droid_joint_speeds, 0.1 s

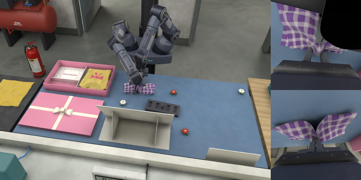R joints -10 81 28 42 -26 105 -143, 487 17 43, -63 -1 -78, 1 -100 0, 2. L joints -41 53 -21 102 -3 36 36, 433 19 14, 1 1 -100, 13 -99 0, 26. Torso joints 486. Base. Camera 1776 214 1213, -72 -12 -69, -17 98 0

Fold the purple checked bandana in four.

[0.00, 0.00, 0.00, -0.01, 0.00, 0.00, 0.00, 1.00, 0.02, 0.01, 0.00, 0.02, 0.00, -0.03, -0.02, 0.82, 0.000, 0.000, 0.000, 0.00]
